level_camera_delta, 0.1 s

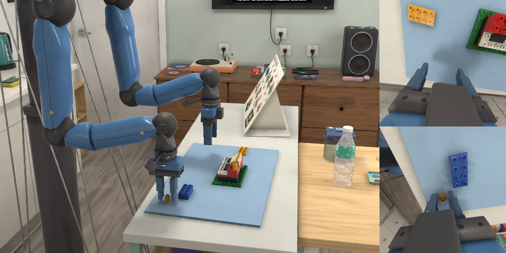R -78 670 1272, 0 100 0, 96 0 -26, 30. L 66 616 1610, 0 100 -1, -26 -1 -97, 72. Base. Camera 700, -1 33 94, 100 2 0

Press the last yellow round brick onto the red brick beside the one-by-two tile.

R501503499500500500477 L500500500500500500500 B500500500
